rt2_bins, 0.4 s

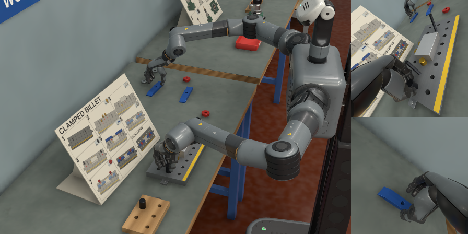R 706 -334 901, 0 -1 -100, 96 -28 0, 46, tips 17 16 123, 26 78 125, 6 78 125, -15 78 121. L 531 263 913, 0 -1 -100, -63 77 0, 18, tips 17 -30 123, 25 -64 124, 6 -64 124, -14 -59 120. Camera 266 1570 2025, 15 -81 -56, -98 -18 -1

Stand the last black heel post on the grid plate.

0 128 128 128 128 128 128 132 128 128 128 128 128 128 128 128 128 128 128 128 135 155 162 128 128 114 157 128 134 128 129 122 128 128 122 128 127 118 128
